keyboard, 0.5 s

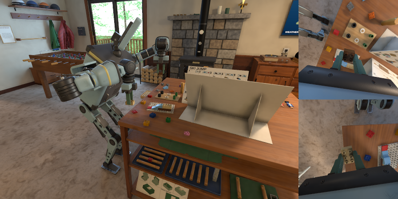R -116 391 802, 1 100 0, 22 -1 97, 30. L 87 306 1141, 0 100 1, 99 0 -13, 30. Base. Camera 540, 0 43 90, 100 0 0

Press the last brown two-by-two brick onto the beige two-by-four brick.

R> x30 L> d31 f1 s113 e2 x30
